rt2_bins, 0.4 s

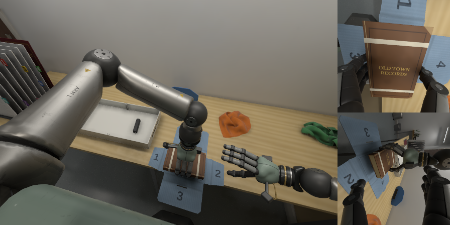R 385 -150 171, 16 91 -37, 7 37 93, 126, tips 0 -76 145, 23 74 147, 0 74 147, -23 74 147. L 398 12 73, 0 -1 -100, 100 1 0, 107, tips 0 63 145, 23 -61 147, 0 -61 147, -23 -61 147. Base. Camera 130 17 700, 63 16 -76, 25 -97 0

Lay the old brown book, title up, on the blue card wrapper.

0 128 128 128 128 128 128 0 128 128 128 128 128 128 128 128 128 128 128 128 123 119 114 128 128 128 70 128 128 128 128 128 128 128 128 128 128 128 128 128 128 128
